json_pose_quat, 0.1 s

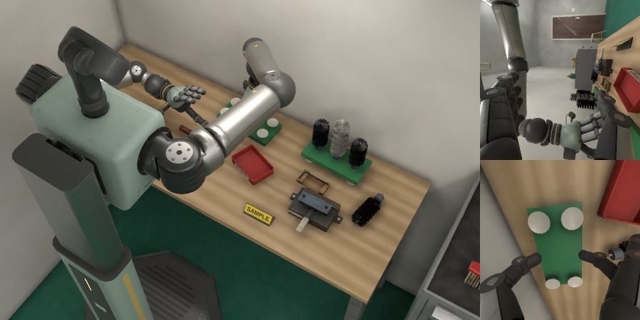R 606 -108 78, -2 1 -100, -99 10 2, 55, tips 0 -37 134, 23 102 130, 0 36 136, -23 98 133. L 424 -17 218, -15 -97 18, 5 -19 -98, 124, tips 0 70 146, 23 -71 147, 0 -71 147, -23 -71 147. Base. Camera -534 -845 1696, 47 34 -81, 55 -83 -3
{"right": {"position": [0.606, -0.108, 0.078], "rotation": [0.003, 0.670, -0.742, -0.010], "gripper": 0.055, "thumb": [0.000, -0.037, 0.134], "index": [0.023, 0.102, 0.130], "middle": [0.000, 0.036, 0.136], "ring": [-0.023, 0.098, 0.133]}, "left": {"position": [0.424, -0.017, 0.218], "rotation": [0.032, -0.074, -0.637, 0.766], "gripper": 0.124, "thumb": [0.000, 0.070, 0.146], "index": [0.023, -0.071, 0.147], "middle": [0.000, -0.071, 0.147], "ring": [-0.023, -0.071, 0.147]}, "base": [0.000, 0.000, 0.000]}

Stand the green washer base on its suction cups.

{"right": {"position": [0.607, -0.106, 0.065], "rotation": [0.001, 0.679, -0.734, -0.001], "index": [0.023, 0.102, 0.129], "ring": [-0.023, 0.102, 0.130]}, "left": {"position": [0.424, -0.018, 0.218], "gripper": 0.126, "thumb": [0.000, 0.075, 0.146], "index": [0.023, -0.074, 0.147], "middle": [0.000, -0.074, 0.147], "ring": [-0.023, -0.074, 0.147]}}
